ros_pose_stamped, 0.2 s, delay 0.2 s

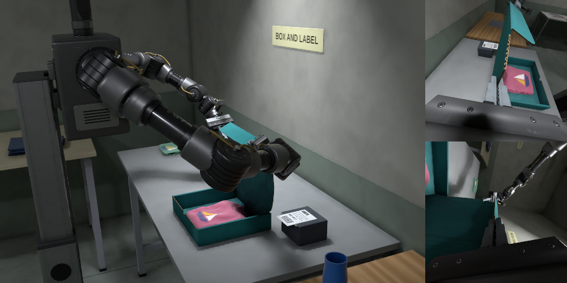R 542 -111 320, -2 100 0, -46 -1 89, 3. L 571 188 248, 7 -87 -50, -100 -3 -8, 2. Base. Camera -38 -1381 781, 31 90 -30, 94 -34 -4
right_pose: {position: {x: 0.5417, y: -0.1107, z: 0.3200}, orientation: {x: -0.174, y: 0.684, z: 0.689, w: 0.162}}
right_gripper: {position: 0.0030}
left_pose: {position: {x: 0.5710, y: 0.1876, z: 0.2483}, orientation: {x: 0.606, y: -0.617, z: 0.384, w: 0.324}}
left_gripper: {position: 0.0021}
base: {forward: 0.0000, left: 0.0000, turn_left: 0.000}

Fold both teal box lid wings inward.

right_pose: {position: {x: 0.5408, y: -0.1102, z: 0.3201}, orientation: {x: -0.177, y: 0.685, z: 0.687, w: 0.166}}
right_gripper: {position: 0.0048}
left_pose: {position: {x: 0.5691, y: 0.1868, z: 0.2497}, orientation: {x: 0.615, y: -0.607, z: 0.365, w: 0.345}}
left_gripper: {position: 0.0010}
